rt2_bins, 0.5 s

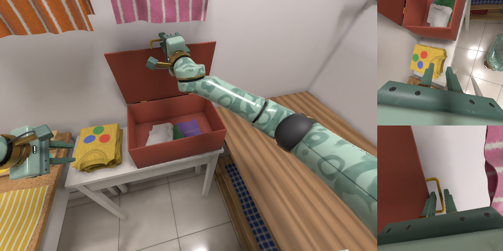R 718 21 429, 93 35 13, -13 -1 99, 20. L 423 311 245, 48 -22 -85, -88 -15 -45, 30. Base. Head -6 49. Camera 149 -7 640, 66 -7 -75, -10 -100 0

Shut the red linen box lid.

0 129 129 128 128 128 128 232 128 128 128 128 128 128 186 128 128 128 128 128
